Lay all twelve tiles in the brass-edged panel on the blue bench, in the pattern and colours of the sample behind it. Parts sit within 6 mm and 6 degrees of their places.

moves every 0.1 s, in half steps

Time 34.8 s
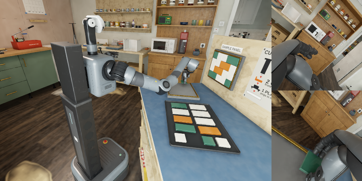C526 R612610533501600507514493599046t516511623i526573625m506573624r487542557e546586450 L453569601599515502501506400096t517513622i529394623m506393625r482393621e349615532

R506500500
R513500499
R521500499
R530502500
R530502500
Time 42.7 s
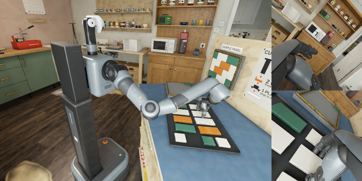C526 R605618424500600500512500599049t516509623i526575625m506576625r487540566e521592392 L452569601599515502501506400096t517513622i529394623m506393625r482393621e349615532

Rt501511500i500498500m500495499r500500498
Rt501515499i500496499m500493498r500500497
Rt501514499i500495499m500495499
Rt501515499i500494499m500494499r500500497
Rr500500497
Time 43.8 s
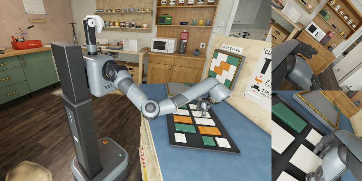C526 R605618424500600500512500599046t516511624i526574625m506574625r487541558e521592392 L453569601599515502501506400096t517513622i529394623m506393625r482393621e349615532

R504452513496500490500
R506432530489500480500r500501499
R512426560484500466500
R520434586482498454500
R528454608485496451500
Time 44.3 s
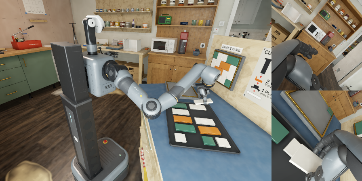C526 R609602435524596489513508599046t516512624i526574625m506574625r487542557e522589391 L453569601599515502501506400096t517513622i529394623m506393625r482393621e349615532

R529476621493496457500
R526488630502498468500
R523496632511500479500
R516498631514500489500
R509500632517500495500
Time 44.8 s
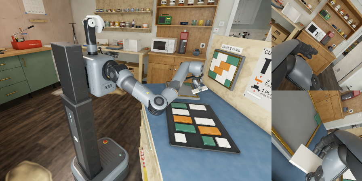C526 R617598474549587492513502599046t516512624i526574625m506574625r487542557e530589400 L453569601599515502501506400096t517513622i529394623m506393625r482393621e349615532

R499500630519500496500
R487500627517500498500
R479500624517500498500
R474500618516500499500
R468506612515500508500
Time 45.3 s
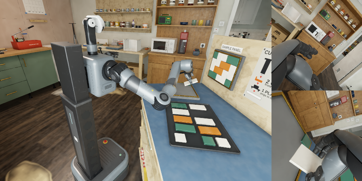C526 R613598508550587504514487598046t516512624i526574625m506574625r487542557e538592415 L453569601599515502501506400096t517513622i529394623m506393625r482393621e349615532

R465512606514498517500
R466522598509496530500
R467528588504494543500
R477532569500492547500
R486530549497494547500
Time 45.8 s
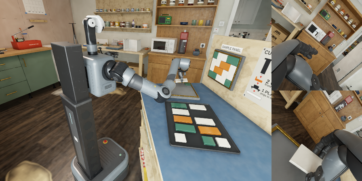C526 R604606532517598509514488598046t516512624i526574625m506574625r487542557e543592435 L453569602599515502501506400096t517513622i529394623m506393625r482393621e349615532

R492524529496496537500
R497516514496496525500
R498508504498498513500
hold
R499498499
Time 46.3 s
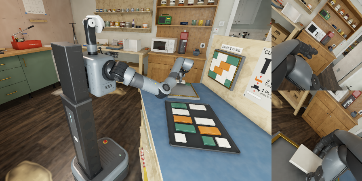C526 R603609535501600508514492599046t516512624i526574625m506574625r487542557e545589444 L453569601599515502501506400096t517513622i529394623m506393625r482393621e349615532

hold
hold
hold
R499502501500498500500
R497506503
R498512504497498500500
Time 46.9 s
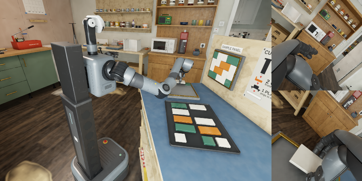C526 R602610535501600507513493599046t516512624i526574625m506574625r487542557e545590444 L453569601599515502501506400096t517513622i529394623m506393625r482393621e349615532

R500514503
R500512500
R501512499
R504508499
R506506500
